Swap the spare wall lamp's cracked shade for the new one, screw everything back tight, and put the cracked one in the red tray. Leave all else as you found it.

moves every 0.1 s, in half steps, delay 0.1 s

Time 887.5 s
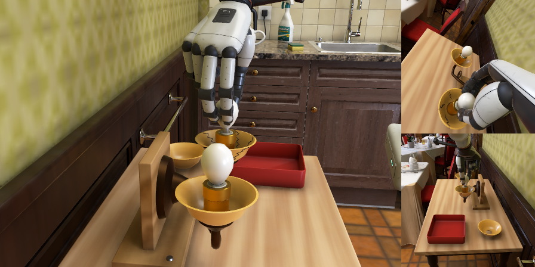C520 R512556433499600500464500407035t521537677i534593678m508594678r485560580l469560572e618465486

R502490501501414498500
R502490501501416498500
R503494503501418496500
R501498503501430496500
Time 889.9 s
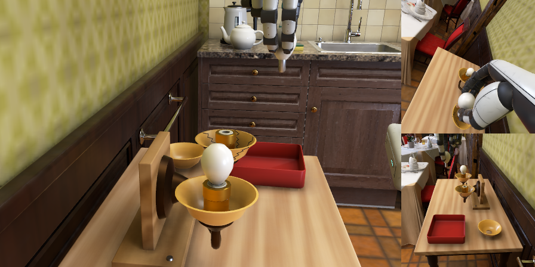C520 R537525433501600500455500411035t521538677i534594678m509594678r485560580l469560572e648458492

R523546502499556502500t501523494m500490497r500501499
R518542503501550503500
R514542503502548501500
R510540502501544503500
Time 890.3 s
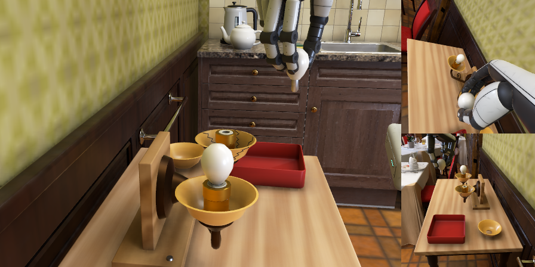C520 R543535434501600499419500442035t521538677i534594678m509595678r486561579l469560572e662458497

R510538502501544503500
R508536501502542501500
R506540500502544501500
R506542500502544501500
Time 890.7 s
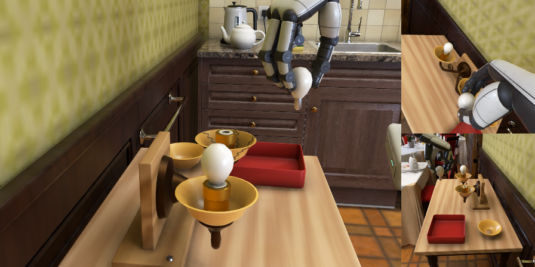C520 R545543434501600499405500468035t521538677i534594678m509595678r486561579l469560572e664458499

R506544500502548501500
R504546501502552501500
R504552501502558501500
R504560501502566501500
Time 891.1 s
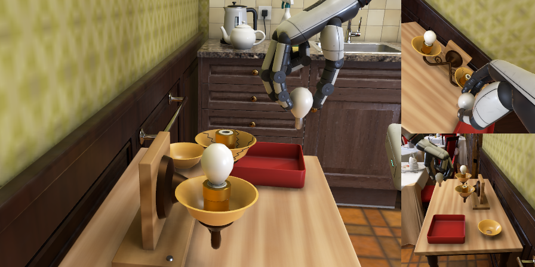C520 R546552434500600499400501504035t521538677i534594678m509595678r486561579l469560572e659458498

R504570500502572501500
R504588500501582498500
R502600501501580498500
R502602501503558499500t503523494i498489497
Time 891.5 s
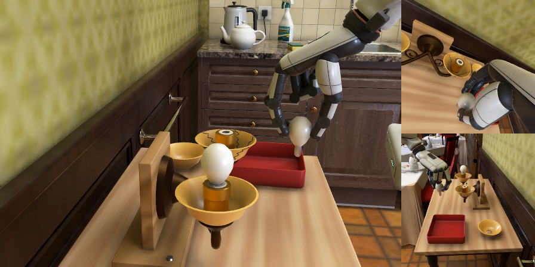C520 R547571433500600498422501562035t521538677i534594678m509595678r486561579l469560572e640459480

R504592501503534499500
R503570503500514500500
R501548503500504500500
R501528503
